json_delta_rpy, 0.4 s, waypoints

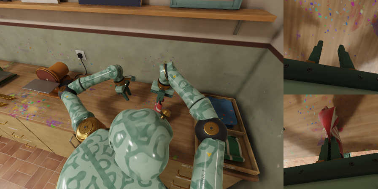R 471 180 210, 0 15 -99, 49 -86 -13, 3. L 423 401 123, 22 -20 -96, -85 -51 -9, 39. Base. Camera 52 -129 738, 50 53 -68, 72 -69 -1

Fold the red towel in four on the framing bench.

{"right": {"position": {"x": 19.7, "y": -18.7, "z": -46.7}, "rotation": {"roll": -3.7, "pitch": -1.9, "yaw": 0.1}, "grip": 0.00}, "left": {"position": {"x": -0.1, "y": -0.1, "z": 0.0}}, "base": {"forward": -0.1, "left": 0.1, "turn_left": 0.0}}
